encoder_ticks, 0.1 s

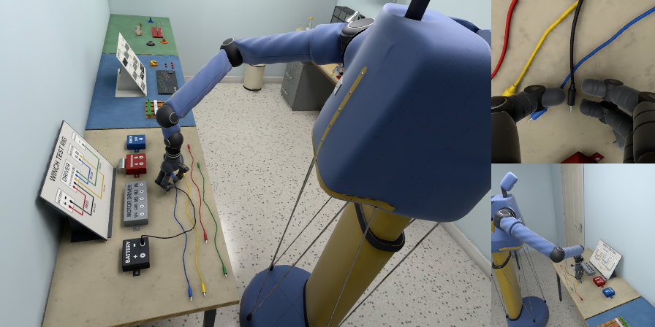R joints 66 34 -100 93 -67 -25 87, 705 -165 17, 6 -3 -100, 50 87 1, 18, tips 0 -21 158, 15 20 160, -15 20 160. Torso joints 931. Base. Camera 407 807 1017, -1 -77 -64, -99 -9 13
2804,2430,915,3105,1283,1767,3033,18,0,-21,158,15,20,160,-15,20,160,931,0,0,2048

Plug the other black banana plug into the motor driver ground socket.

2799,2429,914,3100,1288,1764,3028,18,0,-21,158,15,19,161,-15,20,160,931,0,0,2048
